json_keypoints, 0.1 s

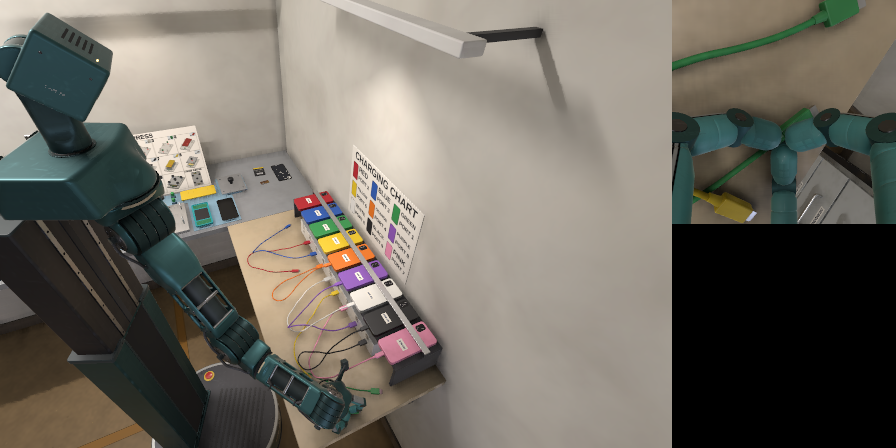R 533 -187 3, 45 2 -89, 48 -85 22, 5, tips 0 -11 136, 9 5 134, -9 5 135. Base. Camera 445 -524 1016, 5 74 -67, 100 -4 3
{"arm": {"points": [478.9, -189.5, 109.8, 527.1, -176.3, -0.1, 539.3, -197.7, 5.6], "thumb": [0.0, -11.4, 135.6], "index": [9.0, 5.2, 134.5], "middle": [-9.4, 5.4, 135.0]}, "base": [0.0, 0.0, 0.000]}

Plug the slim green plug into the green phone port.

{"arm": {"points": [479.0, -189.3, 109.5, 528.5, -178.2, 0.2, 538.2, -195.1, 4.7], "thumb": [0.0, -4.4, 131.6], "index": [1.0, 0.2, 129.5], "middle": [-0.4, 0.4, 129.0]}, "base": [0.1, 0.0, 0.000]}
